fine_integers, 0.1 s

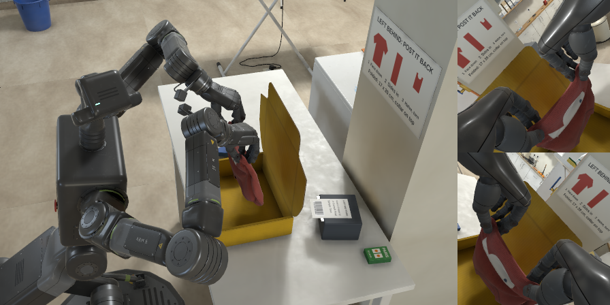R 429 -115 306, 15 8 -99, 89 42 17, 3, tips 14 33 126, 18 50 125, 4 52 125, -13 48 122, -27 49 110. L 430 3 306, 15 -7 -99, -90 41 -17, 3, tips 16 -37 125, 22 -56 126, 3 -54 126, -13 -49 122, -28 -49 109. Base. Camera 150 -1071 1187, 19 73 -66, 97 -25 0
42904,-11543,30562,16352,25670,2249,282,1420,3325,12573,1773,5027,12524,355,5186,12532,-1263,4815,12228,-2727,4898,10963,43011,306,30615,-16405,25631,-2186,312,1628,-3722,12454,2210,-5620,12595,339,-5448,12593,-1260,-4869,12204,-2786,-4917,10906,0,0,0

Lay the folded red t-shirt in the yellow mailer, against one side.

41160,-10872,29736,16505,25662,2080,0,1784,6295,11458,1939,3648,11962,432,4501,12173,-1233,4752,12167,-2718,4895,10963,41124,825,29901,-16555,25615,-2065,0,1751,-6061,11503,2024,-4152,12007,418,-4663,12220,-1298,-4806,12191,-2779,-4914,10907,-3,12,1
